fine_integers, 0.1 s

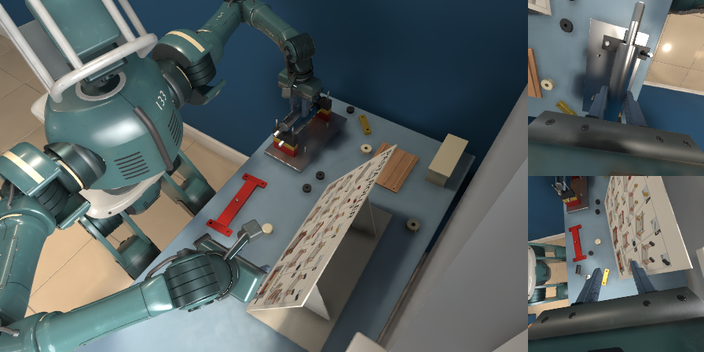R 458 -90 278, -7 57 -82, 100 5 -5, 50. L 236 417 130, 0 0 -100, -100 4 0, 29. Base. Camera 698 -301 950, -40 45 -80, 81 59 -7
45780,-9015,27849,-18264,-18826,-5158,5035,23550,41655,13010,21768,-22634,-33,2932,0,0,0

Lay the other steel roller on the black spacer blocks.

45759,-9046,27814,-18268,-18823,-5162,5035,23608,42359,13010,21772,-22636,-36,1904,-8,13,0
